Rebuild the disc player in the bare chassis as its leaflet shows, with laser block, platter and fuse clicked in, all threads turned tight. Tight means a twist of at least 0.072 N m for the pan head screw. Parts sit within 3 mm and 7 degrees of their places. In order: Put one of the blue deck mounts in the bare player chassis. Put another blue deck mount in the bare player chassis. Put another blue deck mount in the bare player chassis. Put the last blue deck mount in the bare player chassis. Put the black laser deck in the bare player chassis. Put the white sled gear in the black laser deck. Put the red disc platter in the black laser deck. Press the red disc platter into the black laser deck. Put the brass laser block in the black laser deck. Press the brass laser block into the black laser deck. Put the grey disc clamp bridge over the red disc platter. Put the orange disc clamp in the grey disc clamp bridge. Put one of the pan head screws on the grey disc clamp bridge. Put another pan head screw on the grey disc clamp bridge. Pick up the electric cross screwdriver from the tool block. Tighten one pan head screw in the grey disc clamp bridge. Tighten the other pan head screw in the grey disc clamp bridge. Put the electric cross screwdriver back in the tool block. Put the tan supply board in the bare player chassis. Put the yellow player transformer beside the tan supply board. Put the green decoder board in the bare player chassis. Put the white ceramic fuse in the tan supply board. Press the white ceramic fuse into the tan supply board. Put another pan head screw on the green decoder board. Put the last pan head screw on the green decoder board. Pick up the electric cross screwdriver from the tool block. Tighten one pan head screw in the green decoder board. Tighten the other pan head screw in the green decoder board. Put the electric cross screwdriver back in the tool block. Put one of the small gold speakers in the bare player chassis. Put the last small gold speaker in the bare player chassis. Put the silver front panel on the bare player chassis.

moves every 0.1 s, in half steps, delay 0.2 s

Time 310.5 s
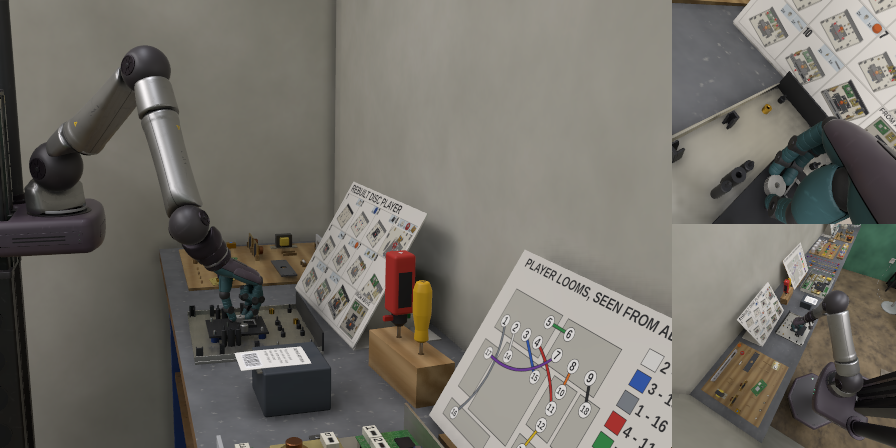C512 R452626620500600502583499556019t515528624i524563626m506562625r490543556l478542551e402503640

Rt500486500i499513499m500510500r500498506
Rt500489499i499504500r500499504l501498506
Rl501500503
Rt500498500i500498500m500501500r500500502l500501503
Rt500506501r500500502l500500502
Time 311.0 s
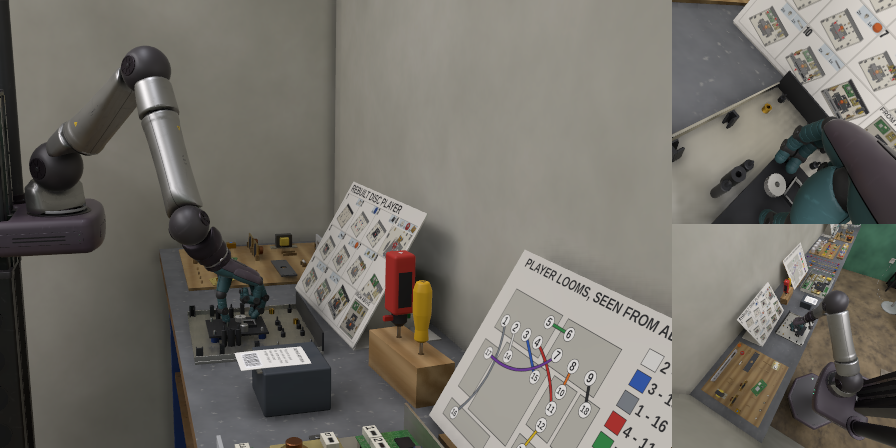C512 R452627620500600502583499556048t515512624i524576625m506573625r490540562l478539557e402503640

Rt500507501i500499500m500502500r500500502l501499503
R497488501t500503500m500501500r500500503
R499468504t500506500i500497500m500497500r500500501l501500500
R502448521500502500500t501509499i500495499m500495499r500501498l500500497
R507434552500506500500t501511498i500494499m500495499r500500497
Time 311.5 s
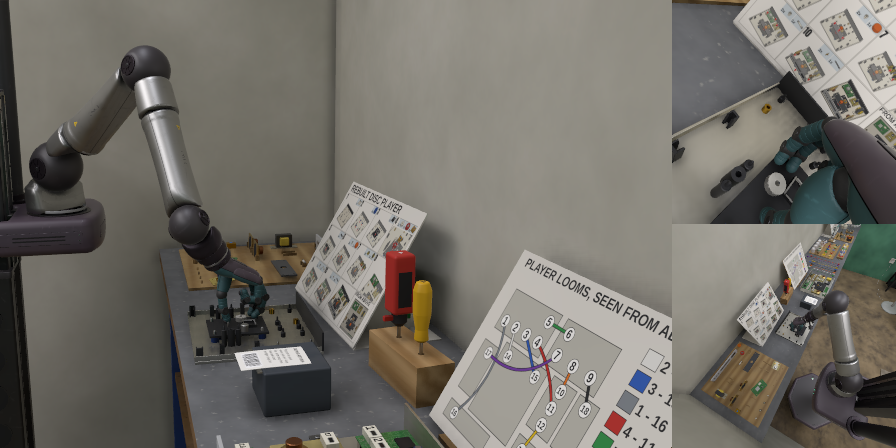C512 R452625620500600502583499556042t515517624i524574625m506574625r490540565l479539560e402502641

R515436593500512500500t500499500i500502500m500503500r500500502l500500501e464440562
R523448627500516500500r500500502l500500502
R526462651500520500500r500500502
R526472663500522500500r500500501
R528478666500524500500
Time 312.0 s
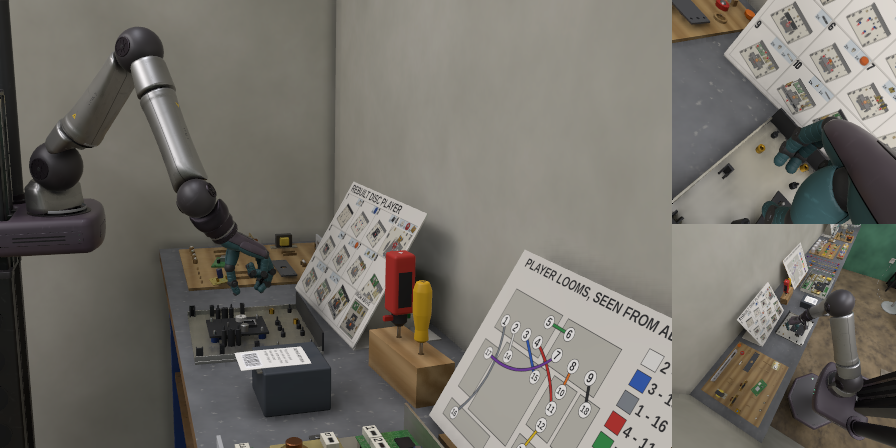C512 R456614638500600502587499549039t515520624i524573625m506574625r490540565l478539559e396491653

R527482668500524500500
R528486666500526500500
R528488666500528500500
R530486665498530499500
R531484663498534499500
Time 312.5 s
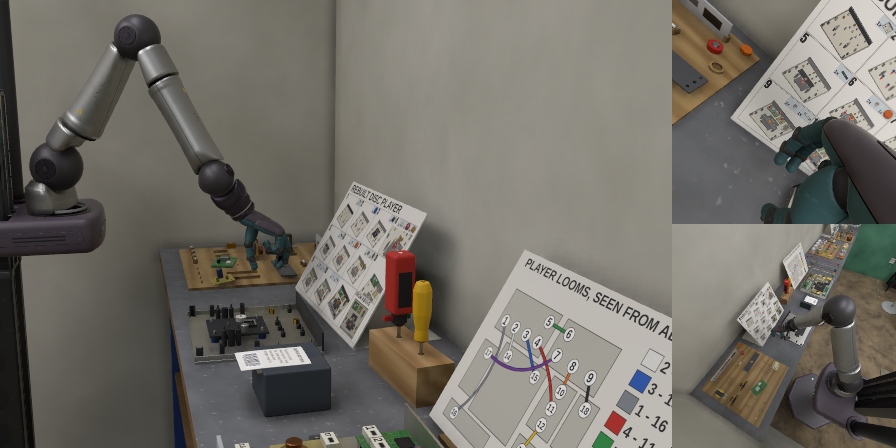C512 R463611675500600502595499531040t515519624i524574625m506575625r490540566l478539559e391486669

R533480661498538499500
R537476656500542500500
R541474649500548500500
R551470639500556500500e486528613
R558472623498562499500e499538598
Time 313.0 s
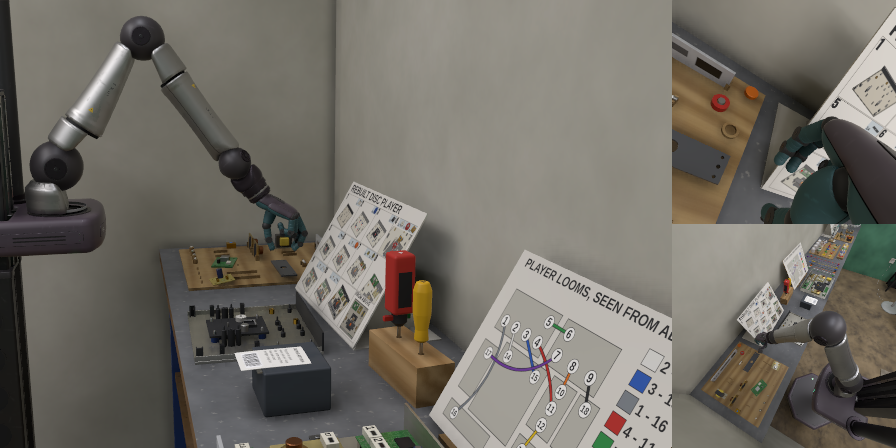C512 R470607703500600501600499507040t515519624i524574625m506575625r490540566l478539559e388487691

R567478601498566499500e516550583
R572500577498566499500
R576528557500564500500
R572560544500556500500
R559586533500544500500
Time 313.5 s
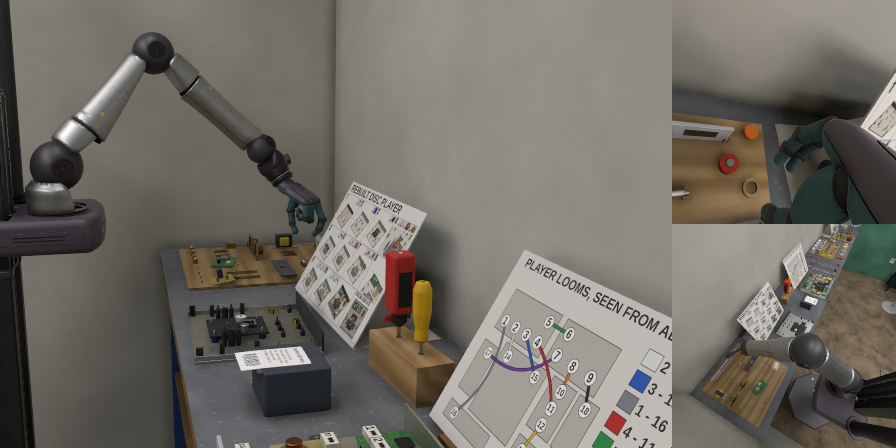C512 R484605724500600500593500463040t515519624i524574625m506575625r490540566l478539559e392497709

R542592521500530500500
R522582511
R510556503
R501532498
hold
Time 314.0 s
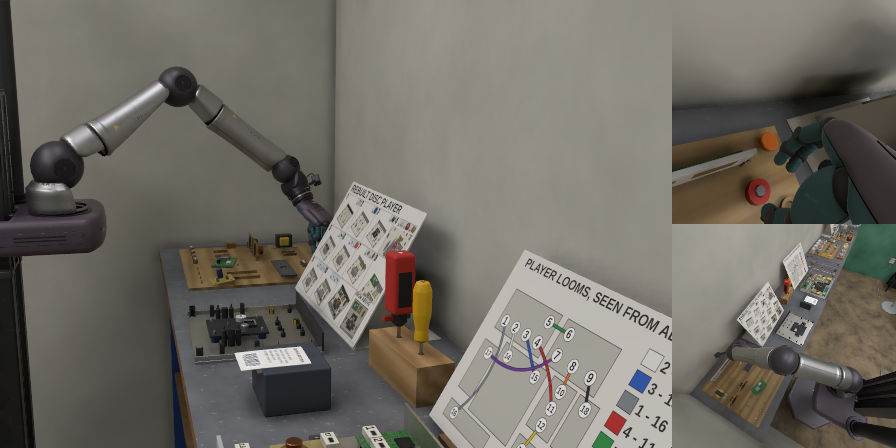C512 R492621729500600500583500444040t515519624i524574625m506575625r490540566l478539559e402515718

hold
R499500497
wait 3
R499498496
hold
hold
R497510495
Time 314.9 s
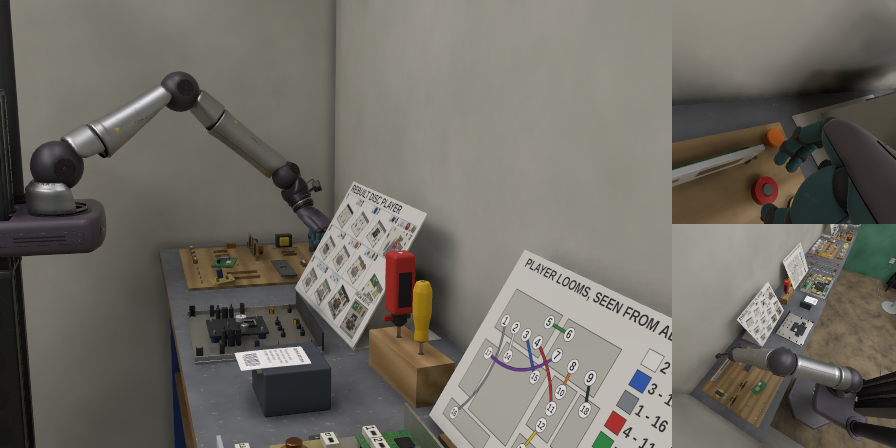C512 R493623728500600500583500444040t515519624i524574625m506575625r490540566l478539559e402517719

R495522496498500499500
R495536496
R497540497
R499530497500500500500
hold
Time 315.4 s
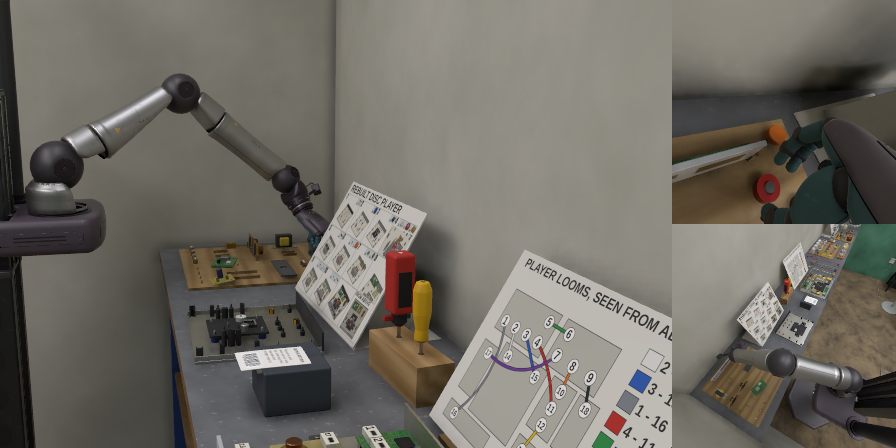C512 R492627728500600500583500444040t515519624i524574625m506575625r490540566l478539559e403519720

hold
hold
Rt500505500i500496500m500496500
hold
Rt500505500i500496500m500496500
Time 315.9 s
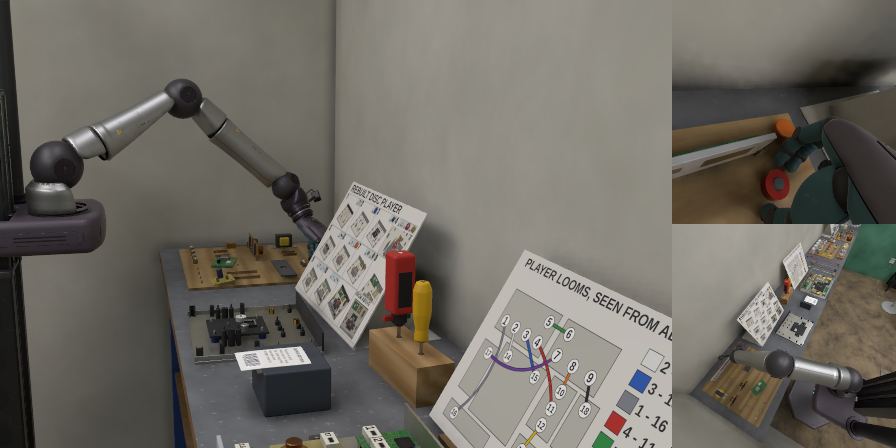C512 R492630728500600500583500444039t515520624i524573625m506574625r490540566l478539559e403521721

Rt500505500i500496500m500496500
Ri500496500m500496500
Rt500505500i500496501m500496501
Rt500505500i500496501m500496501
Rt500501500i500501500m500495500
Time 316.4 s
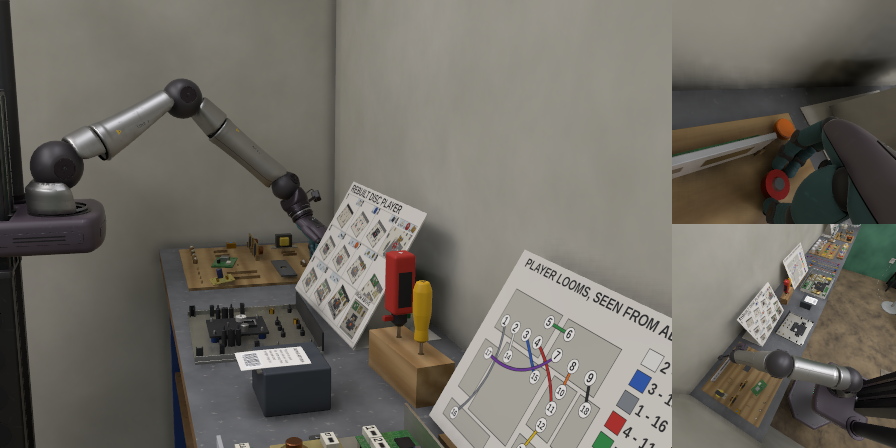C512 R492630728500600500583500444027t515525625i524567625m506567625r490540566l478539559e403521721

Rm500494499
R499500497t500505499i500496499m500498499
Rt501511498i499492499m500497499r500500499l501500499
Rt501516496i499490498m500495497r500500497l501500497
Rt501518495m500493497
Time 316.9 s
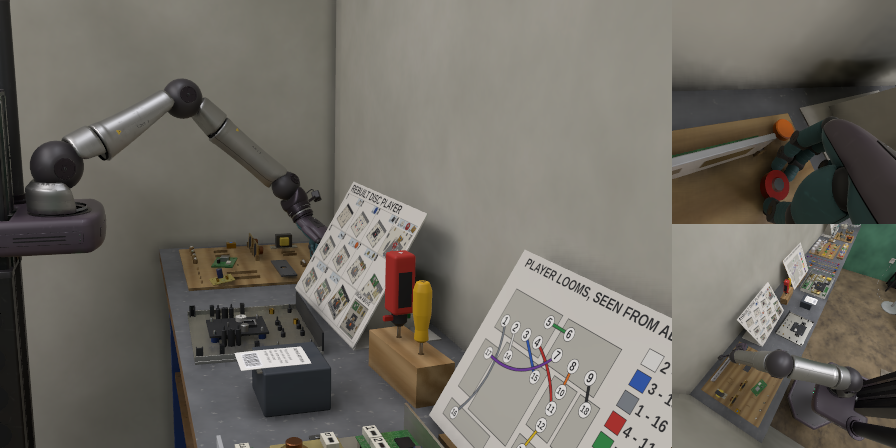C512 R492630728500600500583500444024t515526625i524565626m506564626r490540566l479539559e403521720

Rr500500497l501500497
Rr500500497
Rt502516496l500500498
Rr500500497l500500498
hold
Rr500501497l500501498
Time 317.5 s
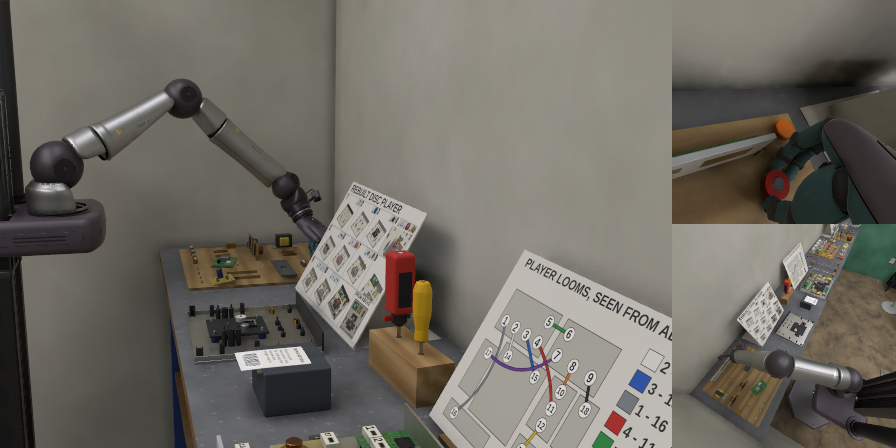C512 R492630728500600500583500444022t515527625i524565626m506563625r490540560l479539554e403521721

R497488497
R491468495
R474444482500504500500m500494498r500501499l500501499
R449422463500508500500
R424414434500514500500
R410414407500516500500i498491498r499501499l500501499e433394466
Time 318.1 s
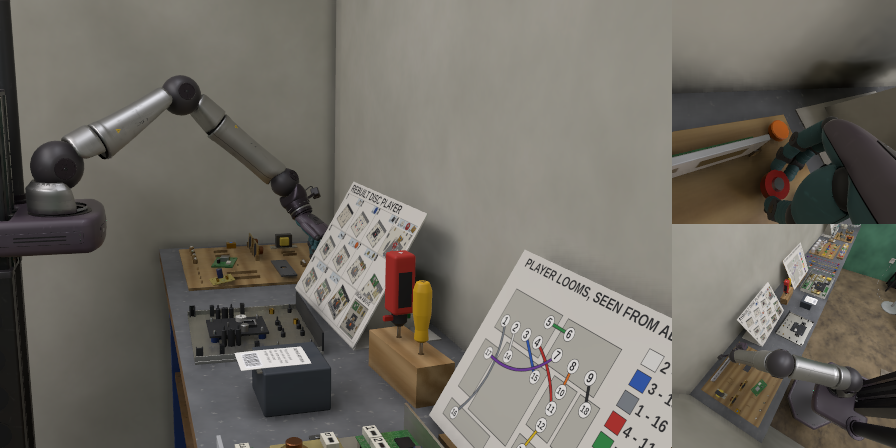C512 R490625727500600499582500443022t515527625i524565626m506564625r490541557l478541552e400514720

R409424382500518500500e436400457
R413438364500520500500e443412449
R423450350500520500500
R430462342500520500500
R440470337500518500500
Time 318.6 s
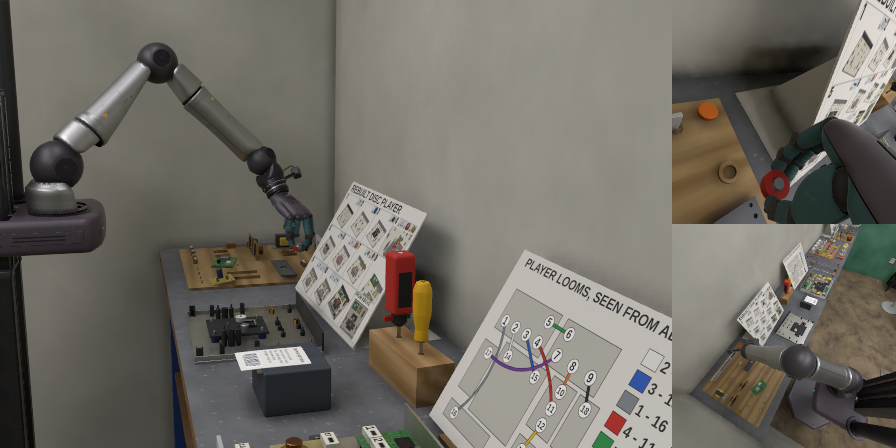C512 R472609703501600500574499433022t515527625i524565626m507564625r490542556l478542551e387495712

R448480333500518500500
R453488330500518500500
R457494329499520502500t503516496i499490497r500501499
R461500329499520502500
R466506328498520499500
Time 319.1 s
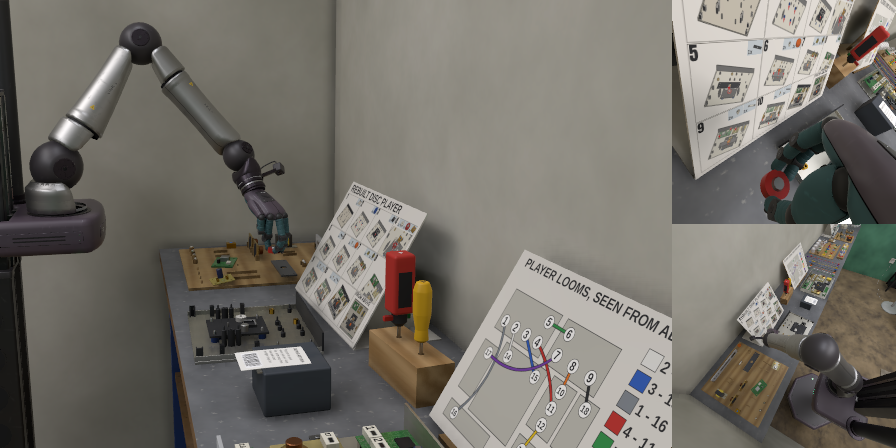C512 R462605674501600500566499425022t515527625i524565626m507564625r490542556l478542551e383487701

R468512329498518499500
R468518329498518499500
R465526330500520500500
R460536332500522500500
R458544346501522498500
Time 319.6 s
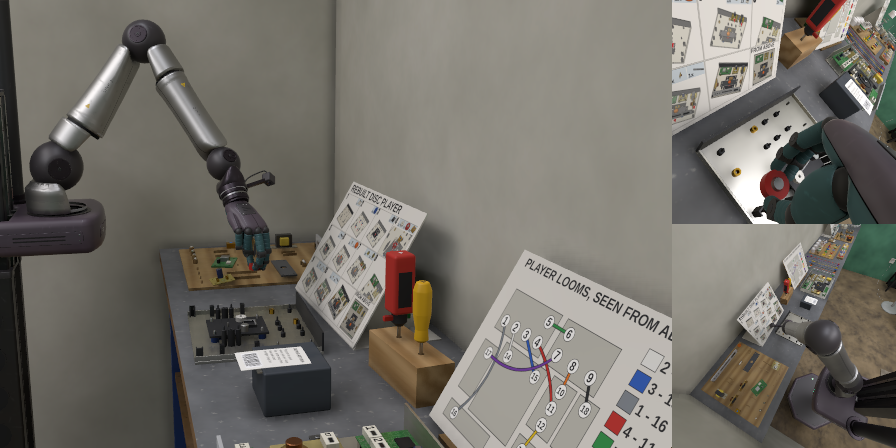C512 R455607639500600499556499417022t516527625i524565626m506563625r490543555l478542551e391488691

R454554366499522497500
R460558401499518497500
R469558440498514499500
R482546471
hold
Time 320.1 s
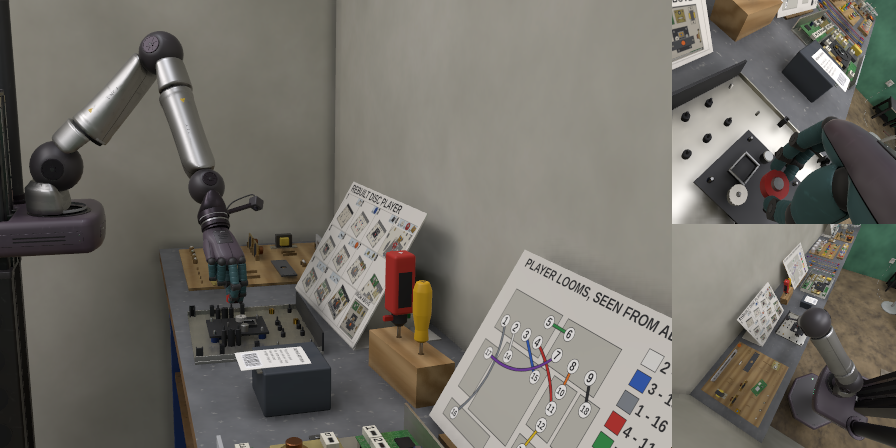C512 R447618611501600499542499409022t516527625i524565626m506563625r490543555l478542551e404498682

hold
R498502499
hold
hold
hold
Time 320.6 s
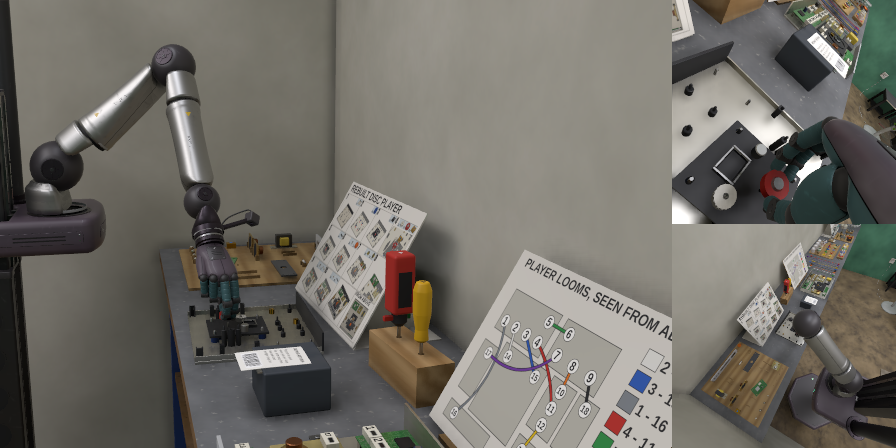C512 R446622610501600499541499409022t516527625i524565626m506563625r490543555l478542551e407501683

hold
R497500501
hold
hold
R499500502t501516496m499495499
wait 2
R499500502501500496500
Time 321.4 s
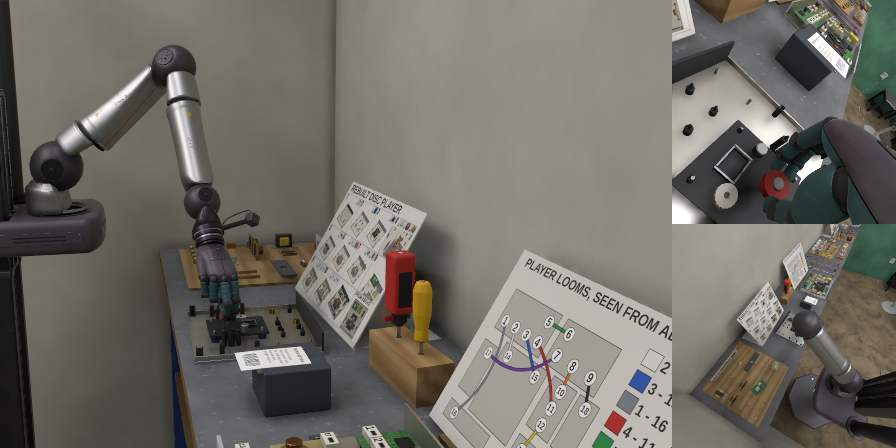C512 R446622610501600499541499409022t515527625i524565626m506563626r490543555l478542551e407502683

R501502504502500492500
R499508504
R499512502
R497514501
R498514499
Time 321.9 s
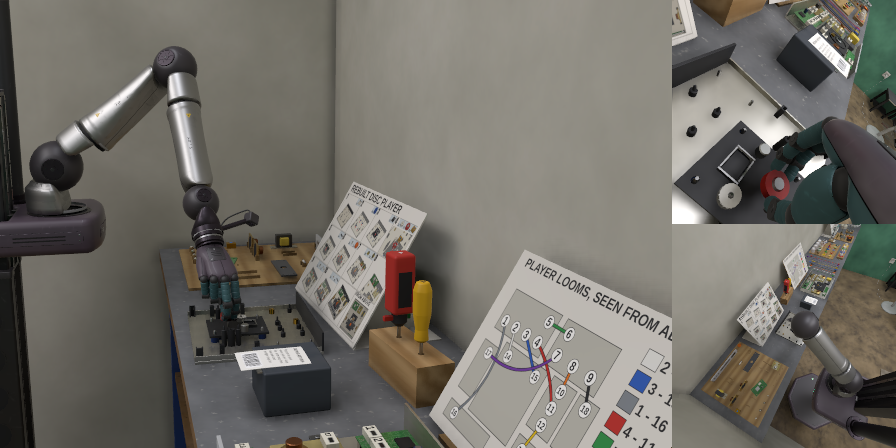C512 R446623611504600500541498409022t515527625i524565626m506563626r490543555l478542551e408503685

R498514499
R498514499
Ri498489497
hold
hold
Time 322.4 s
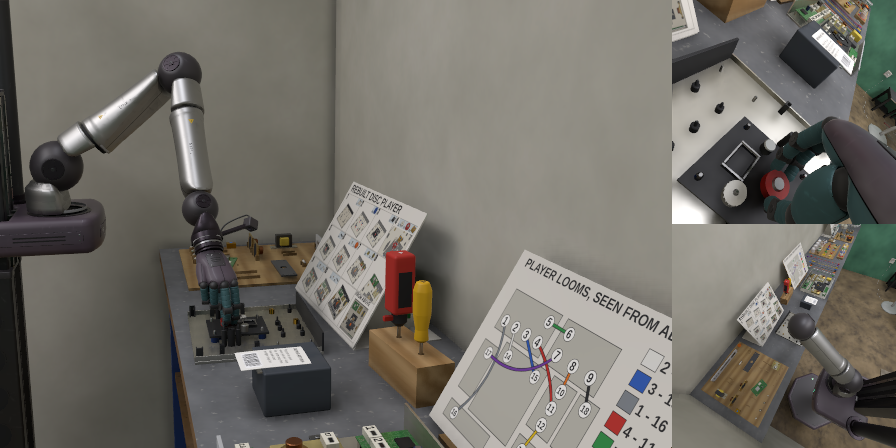C512 R446626611504600500541498409022t515527625i524565626m506563626r490543555l478542551e410506686

R498500499
hold
hold
Rt501508498i499494498m500497499
Rt500501500i500500501m500500501
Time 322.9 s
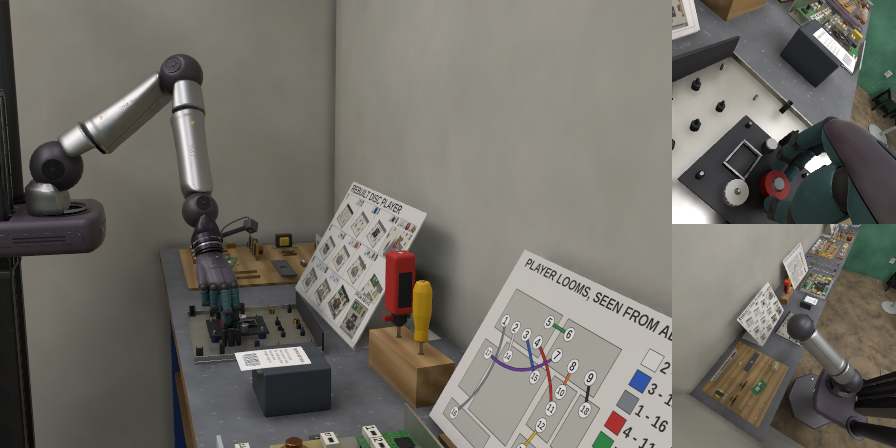C512 R446626611504600500541498409022t515527625i524565626m506563626r490543555l478542551e411506686

Rt500498500i500502500m500502500
Rt500496500i500504500m500504500
Rt500493500i500509499m500510499r500499502l500499501
Ri500507499m500508499r500498506l501497503
Rt500499499i500503499m500504499r500499504l501498506
Rm501500500r500499503l500499503
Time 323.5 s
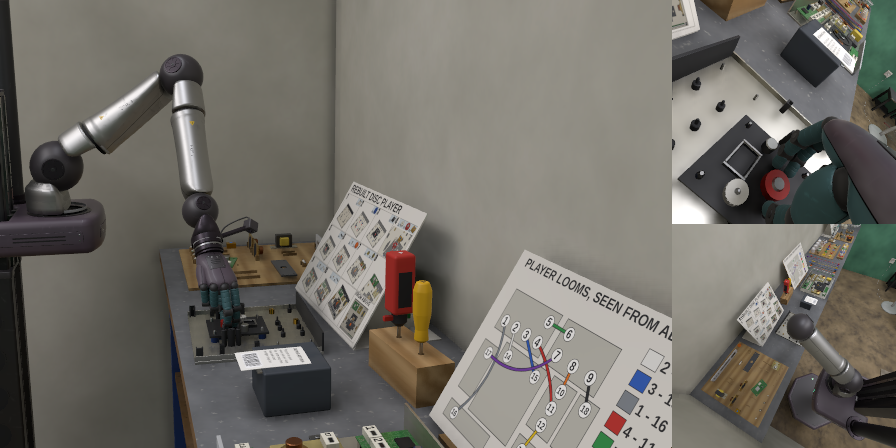C512 R446626611504600500541498409038t515520625i524573626m506572626r490541558l478541552e411507686

Rt500502500i500499500r500499505l500500502
Rl500500502
R497492503r500500504
R495478511
R491472522l501500502
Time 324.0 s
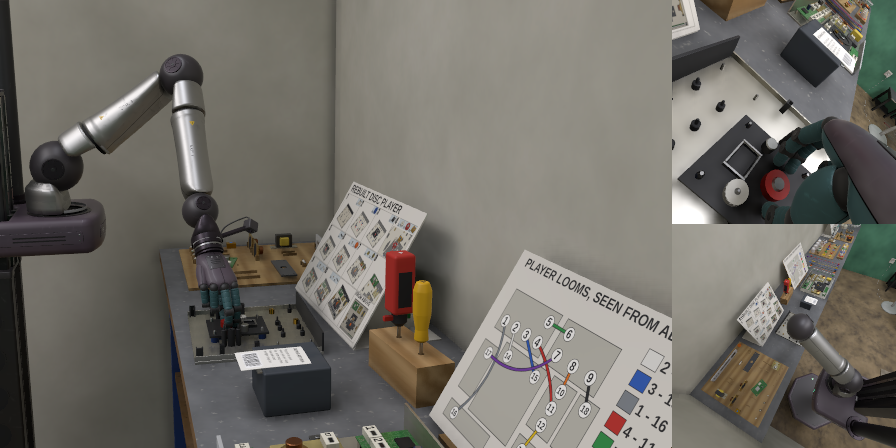C512 R446626611504600500541498409036t515521625i524573625m507572626r490540565l478540557e410506686

R484476537
R484492537
R489508528
R494520513
R497524503
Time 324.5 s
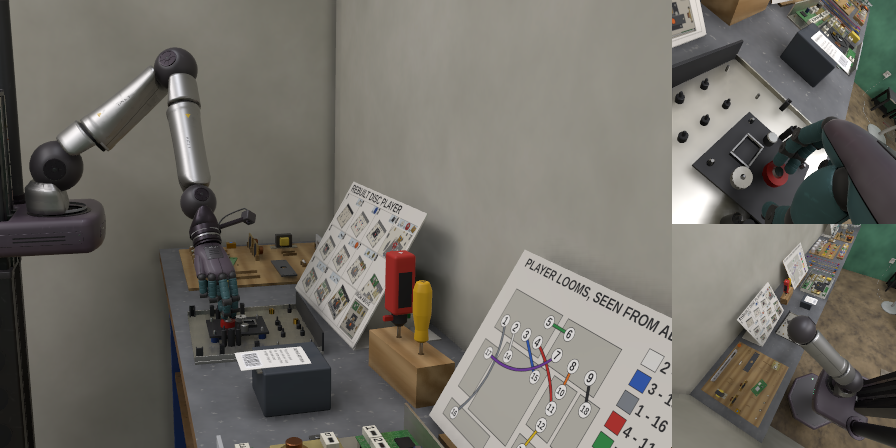C512 R444623617504600500541498409036t515521625i524572625m507572625r490540566l479540559e407503691

R497526503
hold
hold
Rm499501503
Rm499501504
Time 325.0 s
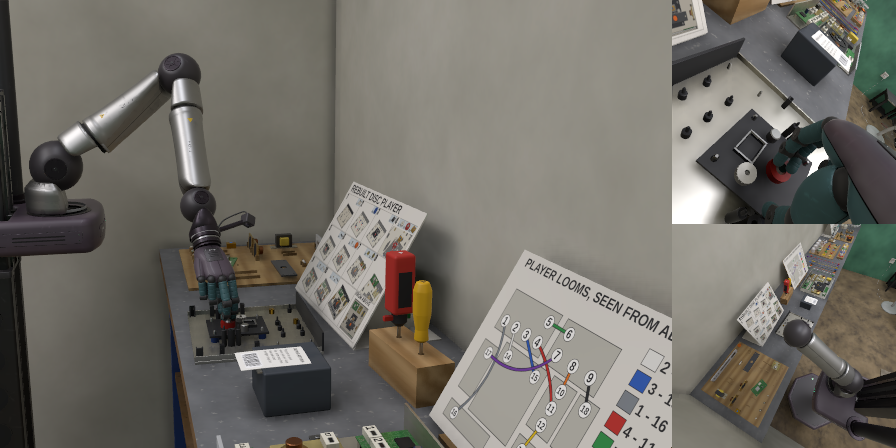C512 R444624617505600498540496409036t515521625i524572625m507572623r490540566l479540559e408506694

hold
Rm500501505
hold
R495516503t500502500i500498500m500499504
R495502503t500505499m500501502
R496482505t501510498i499495499m500499501r500500498l500500499
R497456516504494501500t501514497i499493499m500495500r500500497l500500497
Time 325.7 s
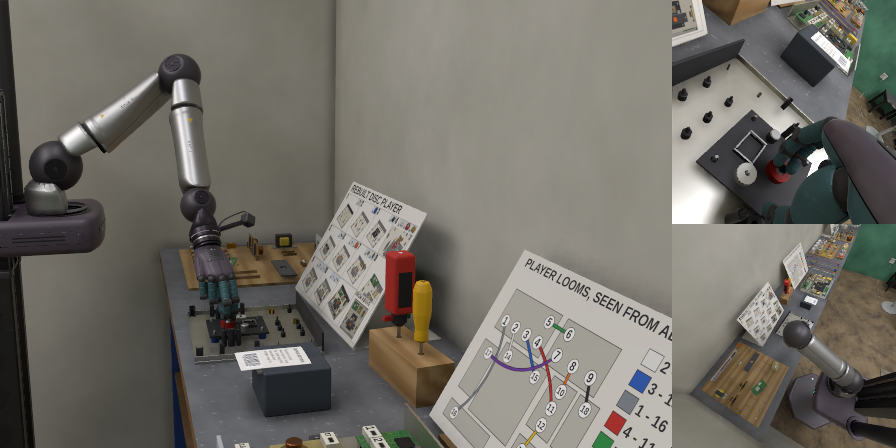C512 R444624617505600498541496409034t515522625i524571625m506571624r490540566l479540559e408506694

R499432529502488501500t500497500i500501500m500498500r500500501l500499501
R503418558502470501500t499492502i501503501r500500502l500500502
R506422588502454501500t499491502
R511432612502442501500i500501500
R511444627500438500500l501500500
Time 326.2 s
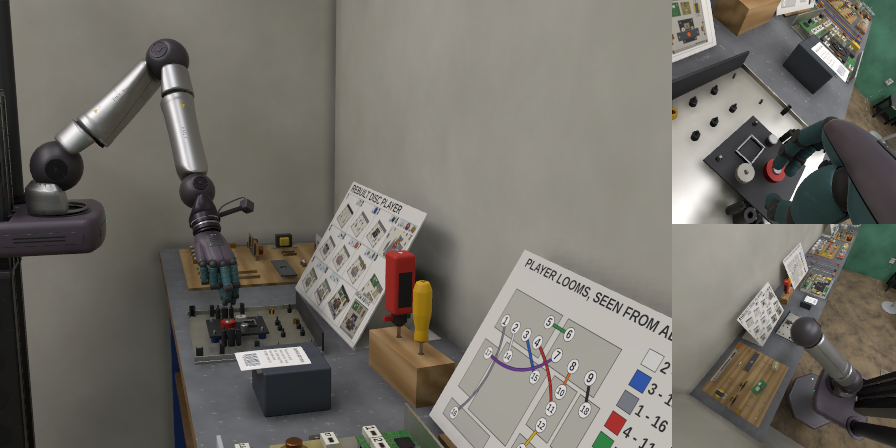C512 R445614623504600500549498413030t515525624i524570625m506570625r490540566l478539559e395493693

R506456634499436502500e413452523
R503464637499434502500e421460519
R501472639501432503500e427466513
R497476637502432501500e434470504
R492482638502432501500e442474497
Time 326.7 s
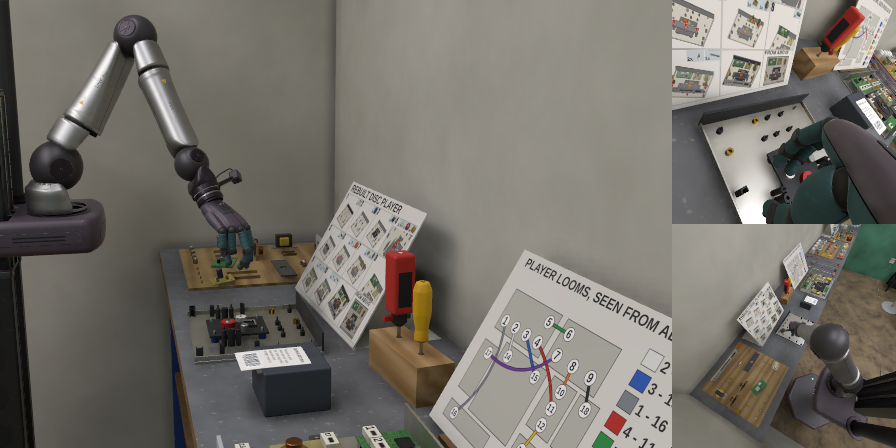C512 R447603649503600501582498442032t515523625i524570625m506570625r490540566l479539559e378483697

R491484637500432500500
R488488639500432500500
R486492638500430500500
R484496638500430500500
R482496637500430500500
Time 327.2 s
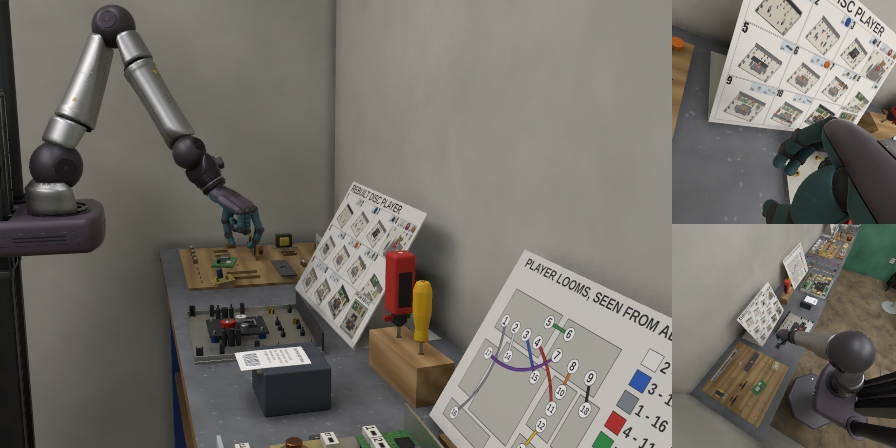C512 R446600677502600501599498486032t515523625i524570625m506570625r490540566l479539559e368478697

R480498636500430500500e492496498
R477500635500430500500e497500503
R474502636501430503500e502506513
R472504636501430503500e507508519
R470504635499430502500
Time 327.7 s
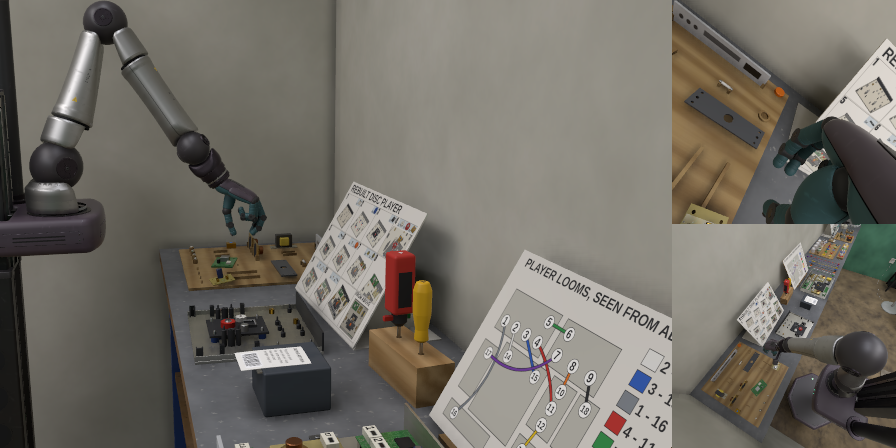C512 R442600708501600501592499540032t515523625i524570625m506570625r490540566l479539559e366477696

R468506635500432500500
R466506634500432500500
R466508634502432501500
R464510635500432500500
R464512635500432500500
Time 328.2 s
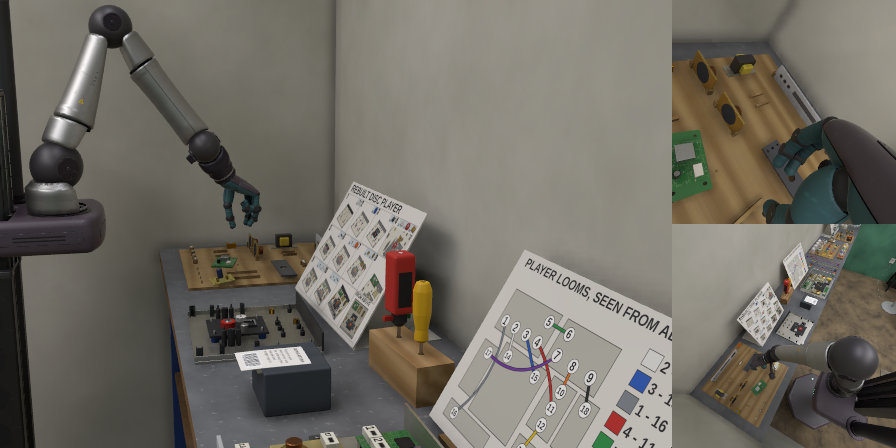C512 R436601733500600500566500575032t515523625i524570625m506570625r490540566l479539559e368480702

R464512635501434498500
R464514635503434499500
R464518635502434501500
R464524635502434501500
R465534632500436500500
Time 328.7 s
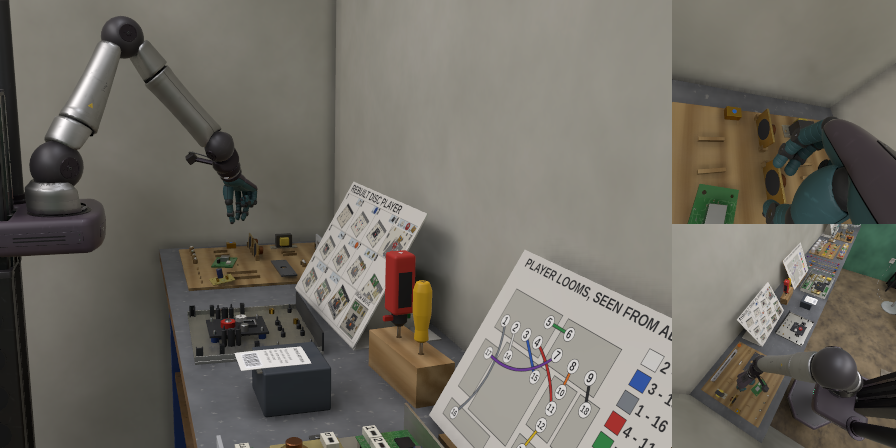C512 R429604764500600500520500598032t515523625i524570625m506570625r490540566l479539559e373487713

R465544625501438498500
R470560608501446498500
R478570583502456501500
R486570552502472501500
R492560525
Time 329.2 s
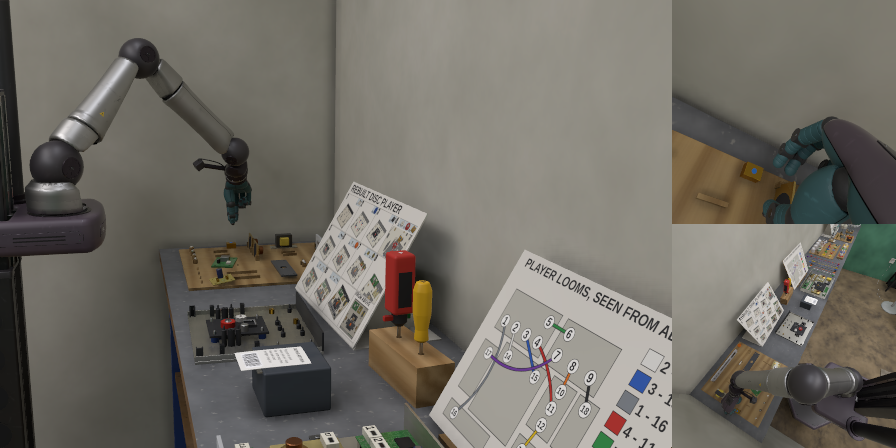C512 R423614788500600499479501598032t515523625i524570625m506570625r490540566l479539559e379502727

R496538507
R497518501
hold
hold
hold
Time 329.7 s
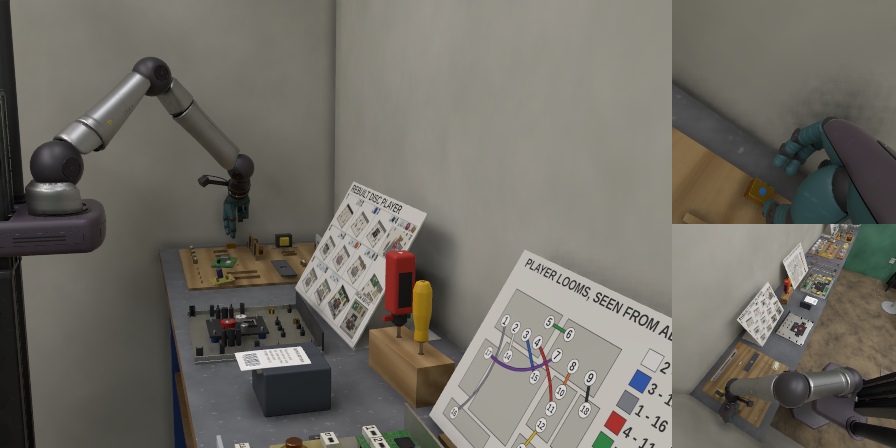C512 R422622792500600500473500596032t515523625i524570625m506570625r490540566l479539559e382508730

hold
hold
R499498496
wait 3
R496512492500498500500
R495526488
R495538488
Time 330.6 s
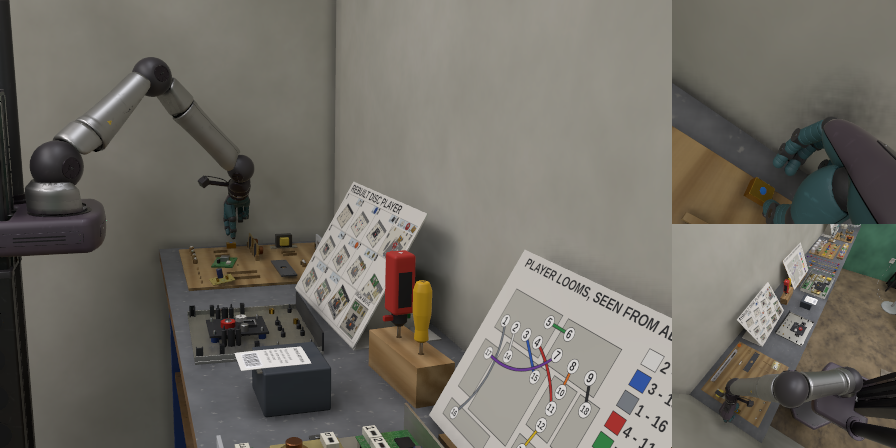C512 R422622792500600500473500596032t515523625i524570625m506570625r490540566l479539559e383508730

R497536491
R497526495
hold
hold
hold
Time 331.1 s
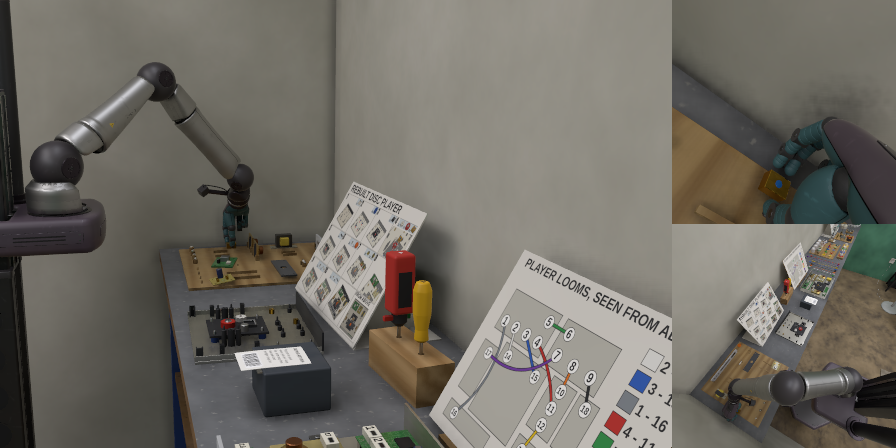C512 R422629790500600500472500596032t515523625i524570625m506570625r490540566l479539559e385511731

hold
Rt500506500i500495500m500496500
hold
Rt500506500i500495500m500496500
Rt500505500i500495500m500496500
Rt500504500i500495500m500496500
Rt500505500i500495500m500496500
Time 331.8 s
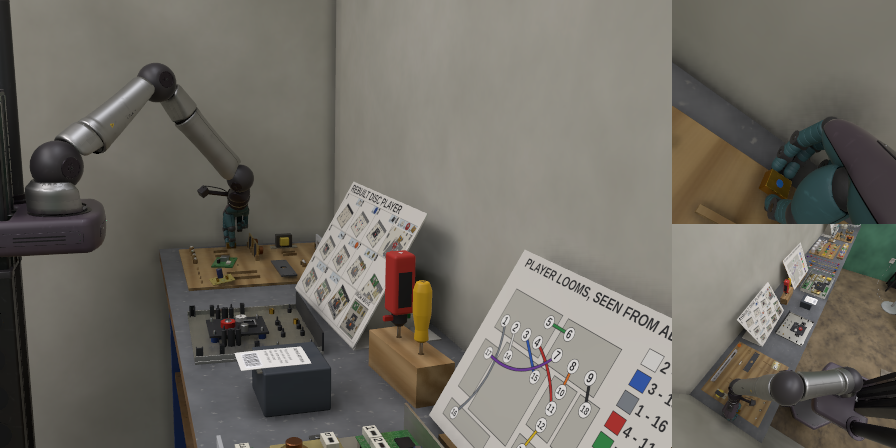C512 R422629790500600500472500596021t515530625i524565625m506566625r490540566l479539559e385512731

Rt500500499i500501500m500498501
Rt501506498i499498499m500499499r500500499
Rt501510497i499495498m500497498r500500497l500500498
Rt501513497i499493498m500496498
Rm500495498r500500497l501500497
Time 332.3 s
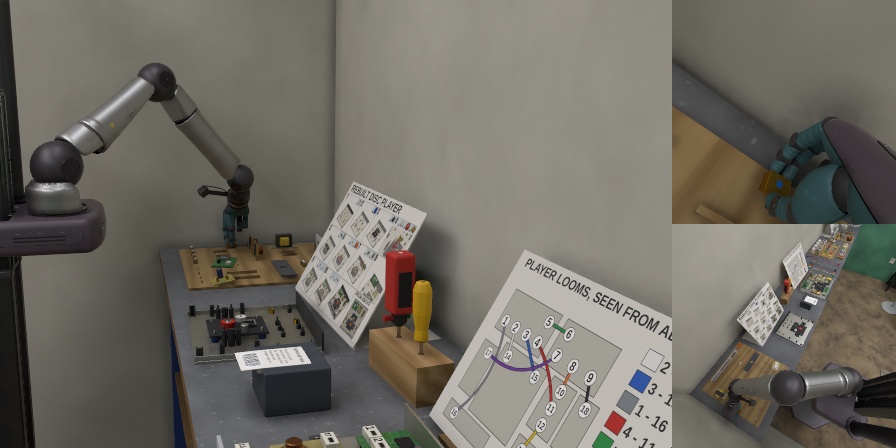C512 R422629790500600500472500596017t515531624i524563626m506564625r490540566l479539559e385512731

Rr500500497
Rr500500497l501500498
Rr500500497l500500498
hold
Rr500501497l500500498
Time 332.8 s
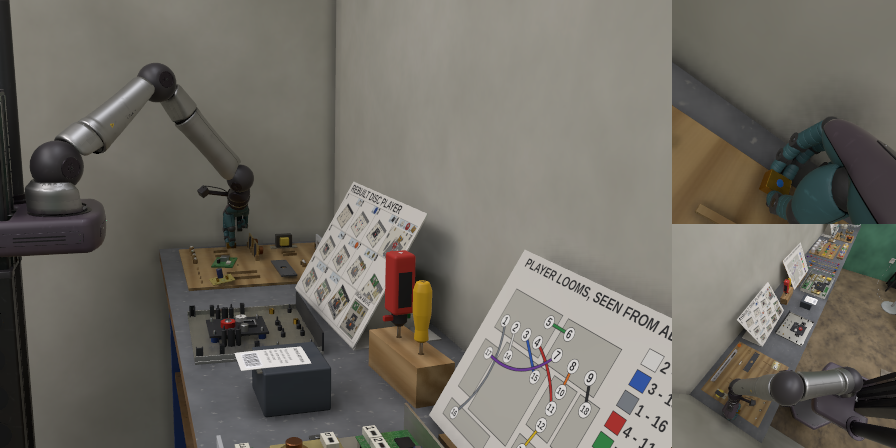C512 R422629790500600500472500596016t515532624i524563625m507563625r490540560l479540554e385512731

R499494497
R499478496r500501498l500501498
R500456487500502500500
R506436462500512500500
R509428430500522500500m499495498r499501499l500501499
R518432395500532500500
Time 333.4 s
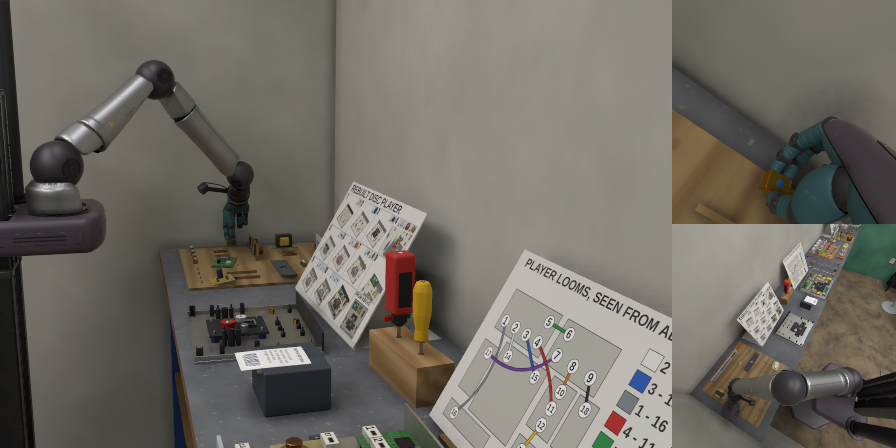C512 R422622787500600500475500597016t515532624i524563625m507563625r490541557l479541552e383508729

R522442371500538500500
R526456357500540500500r500501499
R526466349500540500500
R529474346500538500500
R529478346499538502500
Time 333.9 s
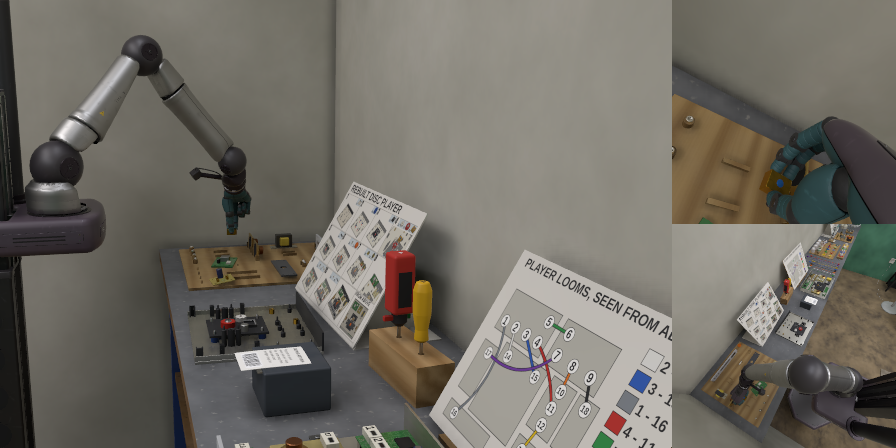C512 R427612761501600500501500600016t515532624i524563625m506563625r490542556l478541551e380493716

R530482344499538502500
R530486344499538502500
R530490344500538500500
R530492344500538500500
R532494344500538500500
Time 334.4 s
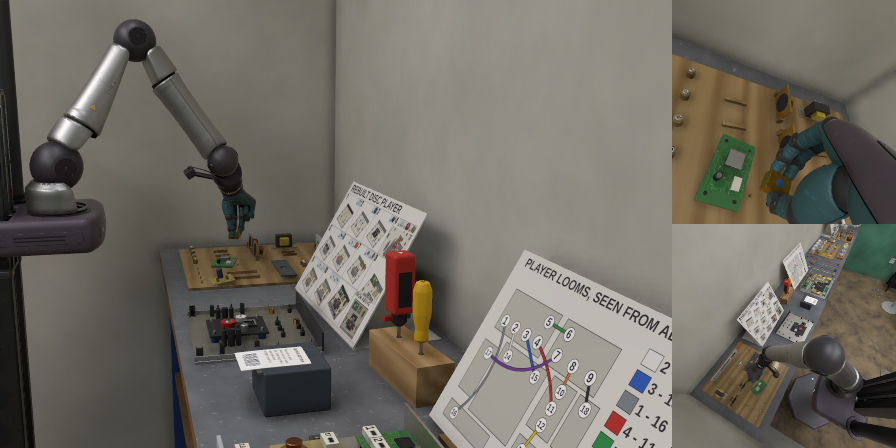C512 R434609730500600501528499596016t515532624i524563625m506563625r490542556l478541551e380486703

R532494344500536500500
R532496344500538500500
R532496344498538499500
R530498344497538501500
R530500344500538500500
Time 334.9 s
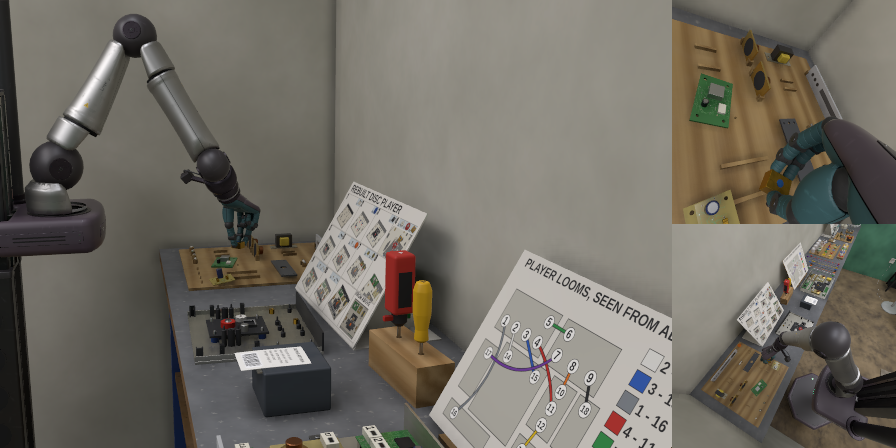C512 R440608699500600501552499585016t515532624i524563625m506563625r490542556l478541551e383484693

R530502344500538500500
R532502344500538500500
R532502344500538500500
R530504344500538500500
R530506344500540500500
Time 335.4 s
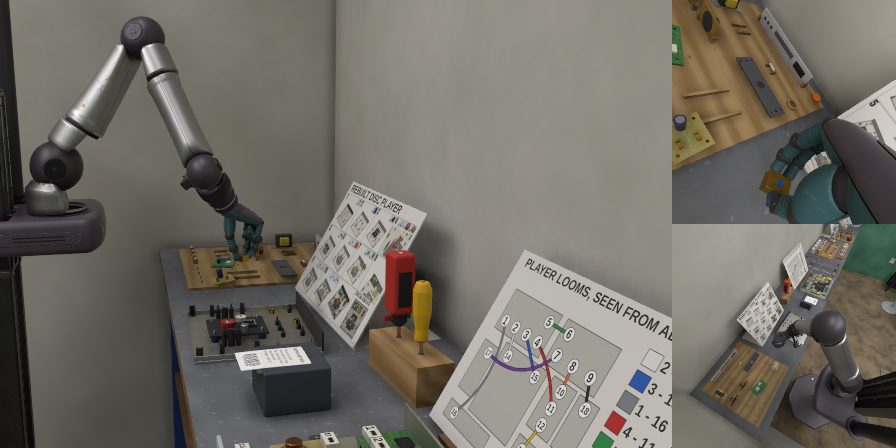C512 R446609671500600501571499570016t515532624i524563625m506563625r490542556l478541551e391487684

R527508345500540500500
R527510347498540499500
R527512347498540499500
R526516349498542499500
R523522354500542500500
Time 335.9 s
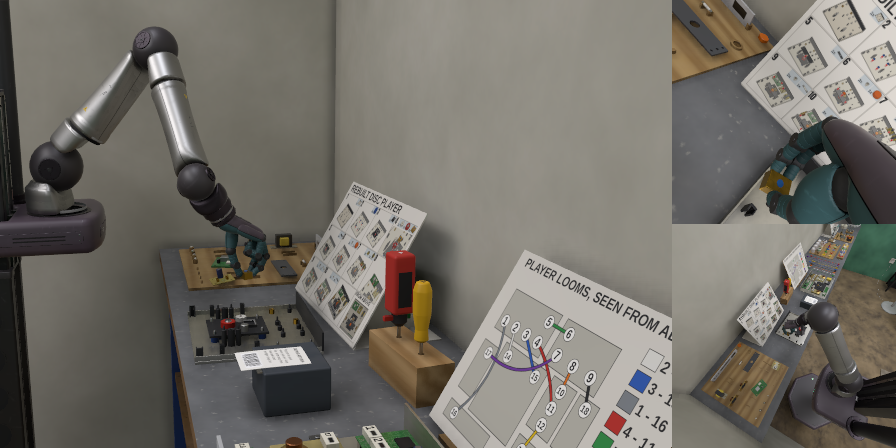C512 R452611640500600501588500548016t515532624i524563625m506563625r490542556l478541551e401494673

R519530374500540500500e545552449
R514538395501536498500
R507544431499524497500
R502544461
R498532485
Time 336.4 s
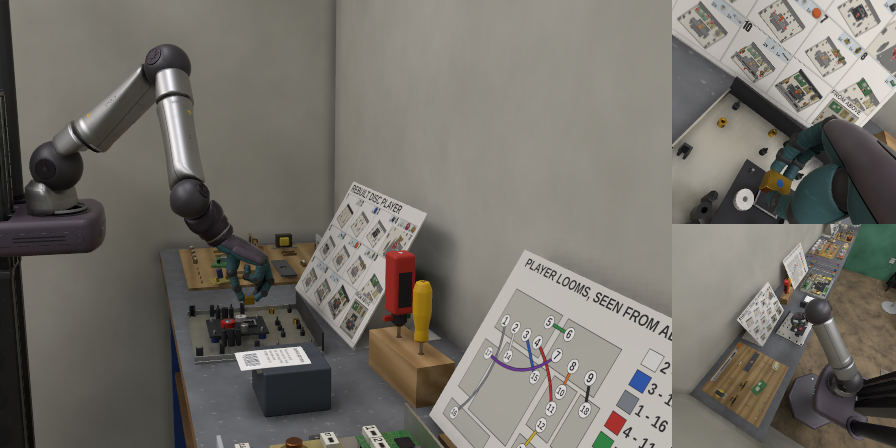C512 R456617615500600502597499524016t515532624i524563625m506563625r490542556l478541551e409503662

hold
hold
hold
hold
hold
hold
